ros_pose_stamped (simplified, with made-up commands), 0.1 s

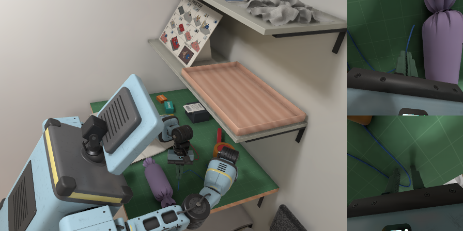R 681 -64 833, 6 9 -99, 86 -51 0, 26. L 502 21 885, -9 -22 -97, -91 42 -1, 2. Base. Camera 25 -762 1861, 39 72 -58, 90 -43 7
right_pose: {position: {x: 0.6812, y: -0.0640, z: 0.8330}, orientation: {x: -0.867, y: -0.496, z: -0.046, w: 0.024}}
right_gripper: {position: 0.0259}
left_pose: {position: {x: 0.5024, y: 0.0215, z: 0.8848}, orientation: {x: 0.535, y: -0.836, z: 0.068, w: 0.099}}
left_gripper: {position: 0.0020}
base: {forward: 0.0000, left: 0.0000, turn_left: 0.000}

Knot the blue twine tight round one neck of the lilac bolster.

right_pose: {position: {x: 0.6812, y: -0.0640, z: 0.8280}, orientation: {x: -0.867, y: -0.496, z: -0.045, w: 0.022}}
right_gripper: {position: 0.0262}
left_pose: {position: {x: 0.5036, y: 0.0215, z: 0.8844}, orientation: {x: 0.536, y: -0.836, z: 0.068, w: 0.100}}
left_gripper: {position: 0.0000}
base: {forward: -0.0002, left: 0.0001, turn_left: 0.000}
